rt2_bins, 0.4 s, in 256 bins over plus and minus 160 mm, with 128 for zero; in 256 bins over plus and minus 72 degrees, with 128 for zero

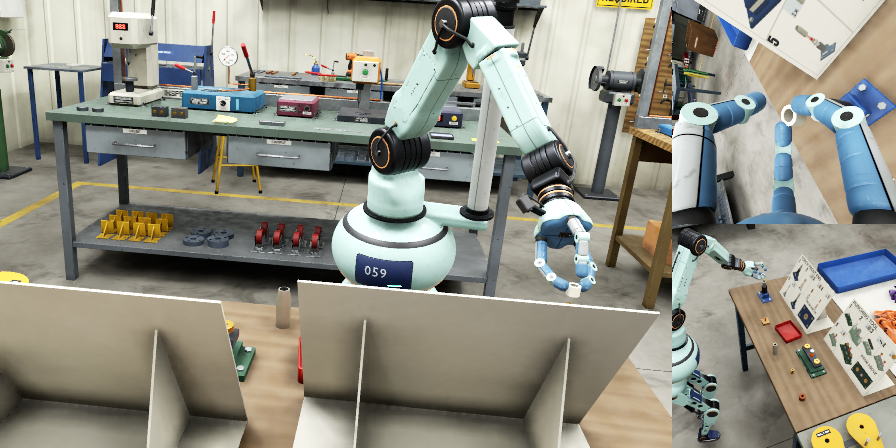R 508 370 189, 81 19 -56, -54 -14 -83, 26, tips 0 -28 146, 16 8 148, -16 8 146. Base. Camera 1483 193 561, -93 -21 -32, -24 97 6

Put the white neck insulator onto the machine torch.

0 133 127 112 128 128 128 236 128 128 128 128 128 128 128 128 128 128 128 128
